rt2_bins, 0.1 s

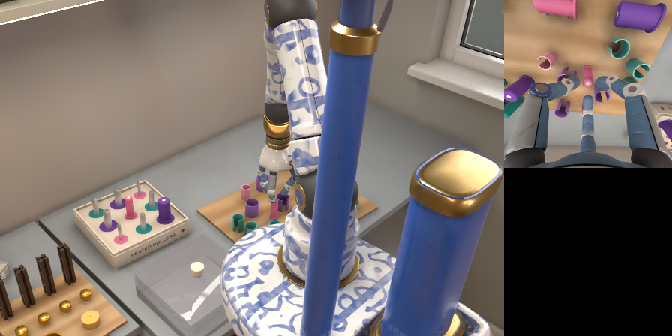R 366 -207 871, 0 -1 -100, 48 88 0, 30, tips 0 -23 147, 20 12 147, -20 11 147. Base. Camera -419 674 1750, 58 -59 -56, -70 -71 2

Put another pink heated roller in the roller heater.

0 128 128 123 128 128 128 217 128 130 128 126 127 128 130 126 128 128 128 128
